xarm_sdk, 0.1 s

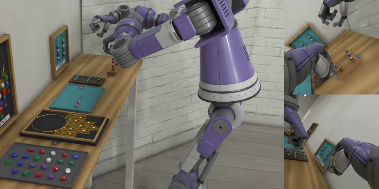R 614 -134 155, 26 62 -74, 30 68 67, 8, tips 17 31 106, 18 64 108, 6 43 74, -10 40 66. L 479 -58 90, 1 0 -100, -100 -4 -1, 1, tips 17 -34 106, 18 -56 108, 6 -44 69, -10 -42 61. Base. Camera -265 1495 729, 32 -84 -44, -93 -37 4
right.set_servo_cartesian([613.9, -134.3, 155.2, 138.1, -0.3, 156.7])
right.set_gripper_position(69)
right.move_thumb(17.4, 30.8, 106.2)
right.move_index(17.8, 63.9, 108.0)
right.move_middle(6.2, 43.2, 74.3)
right.move_ring(-10.0, 40.3, 66.0)
left.set_servo_cartesian([478.7, -58.4, 90.2, -179.6, 0.1, -87.9])
left.set_gripper_position(6)
left.move_thumb(17.5, -34.2, 106.3)
left.move_index(18.5, -56.1, 108.3)
left.move_middle(6.4, -43.6, 68.5)
left.move_ring(-9.7, -41.5, 60.5)
base.move(0.0, 0.0, 0.0)

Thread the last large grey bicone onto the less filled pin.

right.set_servo_cartesian([613.7, -134.2, 155.2, 138.1, -0.3, 156.7])
right.set_gripper_position(71)
right.move_thumb(17.4, 30.0, 105.9)
right.move_index(17.7, 63.8, 108.0)
right.move_middle(6.1, 43.3, 74.5)
right.move_ring(-9.9, 40.1, 66.6)
left.set_servo_cartesian([478.6, -58.4, 90.4, -179.6, 0.1, -87.9])
left.set_gripper_position(27)
left.move_thumb(17.4, -32.2, 106.3)
left.move_index(18.5, -58.7, 108.2)
left.move_middle(6.3, -43.5, 69.1)
